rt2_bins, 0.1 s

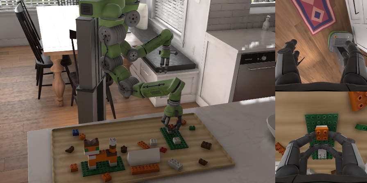R 456 -373 50, 0 0 -100, 90 43 0, 24, tips 18 -18 146, 18 23 146, -18 4 141, -18 -5 141. L 316 397 72, 0 0 -100, 0 -100 0, 126, tips 18 74 147, 18 -74 147, -18 -74 147, -18 74 147. Base. Camera 530 -1779 982, -17 87 -46, 98 20 3

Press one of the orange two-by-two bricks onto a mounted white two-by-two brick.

0 128 128 129 128 128 128 235 128 114 136 128 148 140 128 140 137 128 116 138 128 128 128 128 128 128 0 128 128 128 128 128 128 128 128 128 128 128 128 128 128 128
